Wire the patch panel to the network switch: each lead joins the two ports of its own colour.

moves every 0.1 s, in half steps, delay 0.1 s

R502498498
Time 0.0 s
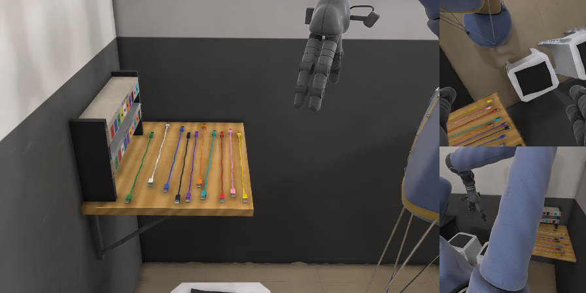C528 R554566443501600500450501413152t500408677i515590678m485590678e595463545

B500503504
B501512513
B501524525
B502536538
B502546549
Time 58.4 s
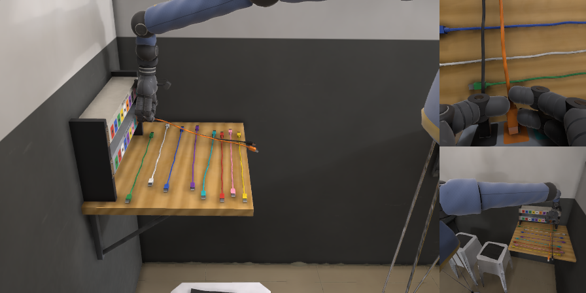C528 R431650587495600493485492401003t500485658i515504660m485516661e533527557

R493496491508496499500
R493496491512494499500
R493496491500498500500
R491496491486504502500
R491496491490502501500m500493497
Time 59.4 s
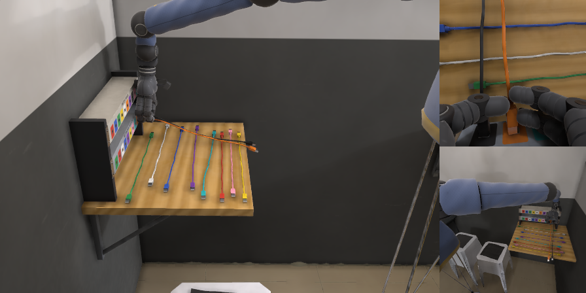C528 R431650587495600493487493401003t500484658i515505660m485515661e533527557

R503496492496502500500
R511496493492502501500
R518496500492488501500
R521492506496474500500t500507497i500496498m500494497
R516492502500480500500
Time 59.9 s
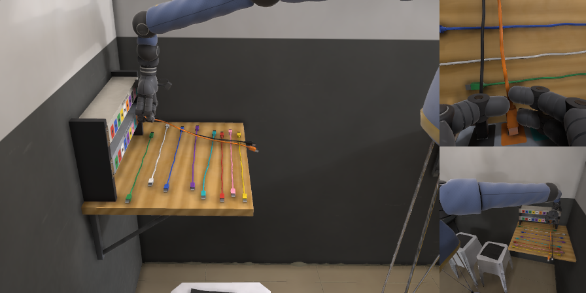C528 R432650586494599489492489401002t500485658i515504660m485515661e535526559

R510494499500492500500i500495497m500493496
Ri500496498m500493497
R506496497t500504498i500497498m500495497
Ri500498499m500496498
hold
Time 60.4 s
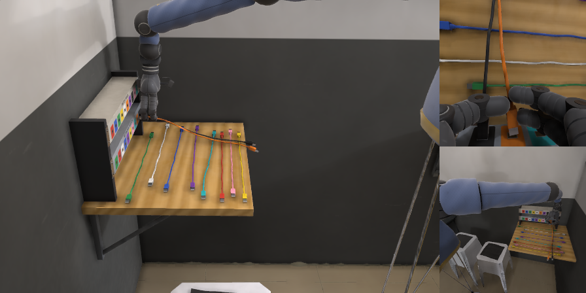C528 R434650587495599489498488401003t500485659i515504660m485516661e536526559

hold
R500498496504500500500
R495500495508500499500
R493500493508500499500
R496500497i500497498m500495497
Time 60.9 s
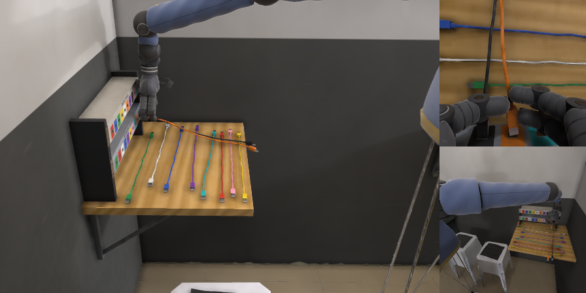C528 R433650587496600492498492400003t500485659i515505660m485516661e534526558

R498498498502502500500t500505498i500496498m500494497
R498498498502504500500t500506497
R495498495502510502500i500495497m500493497
R495498489502514502500t500507497
R494496487498512500500t500507496m500492496
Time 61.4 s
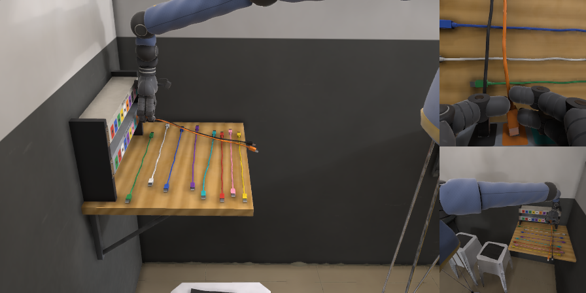C528 R431651587495600495492494401003t500485659i515504660m485516661e534526558

R494496487492510501500i500495497
R495496489
hold
hold
hold
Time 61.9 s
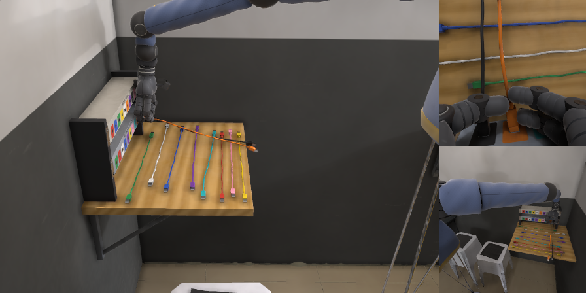C528 R430650586495600492485492401003t500484659i515503659m485516661e533527557

hold
R495498493500492500500t500513493i500492495m500489494
R491498493502486502500t500518489i500488492m500484491
R485496492502484504500t500519488i500487492m500483491
R481498492499484506500t500519488i500487492
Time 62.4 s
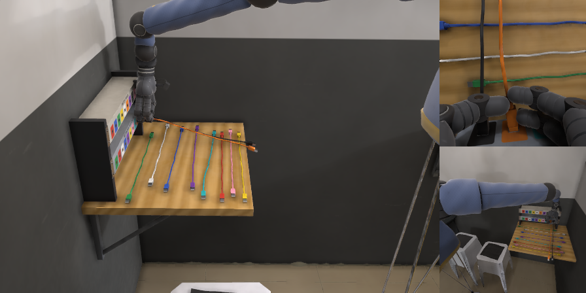C528 R430651587495600493489493401001t500485658i515503659m485515661e532527556

R473502491499488510500t500519488
R467504490497494510500i500486492
R469504490497500508500t500520488m500483490
R470504486497504504500t500520487
R478502485496508499500m500482489
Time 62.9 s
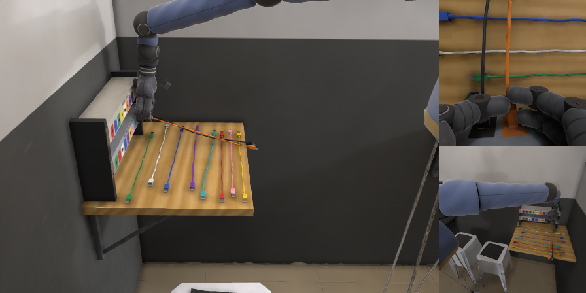C528 R429650587489599495492494400001t500485659i515503659m485515662e535528558

R486502484494508497500i500486491
R492502485493498495500
R499500490495486495500
R499500490495486495500
R501500490m500483490
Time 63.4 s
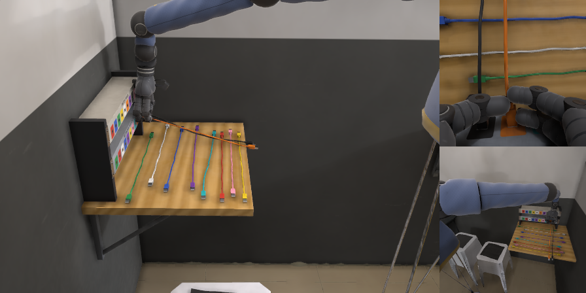C528 R429650586493600495491494401000t500485659i515502659m485514661e532527556

R501500490494494499500
hold
hold
R501498490504494500500
R499496490510494501500
